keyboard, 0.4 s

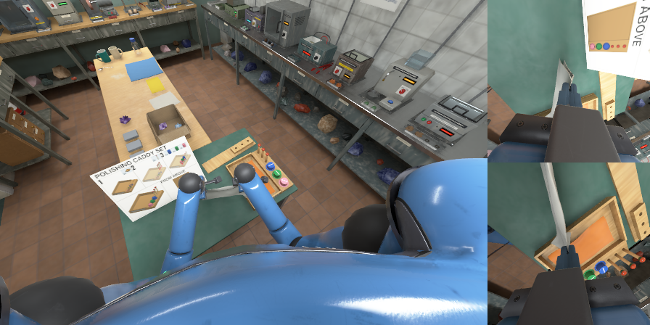R -7 719 337, -4 97 26, -16 -26 95, 3. L -193 720 306, -5 96 29, -16 -29 94, 3. Base. Head -12 57. Camera 869, 0 84 54, 100 0 0

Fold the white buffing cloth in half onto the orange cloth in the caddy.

R> d49 r2 w8 i2 e16 z2 L> d48 r1 w60 i4 e16 z3
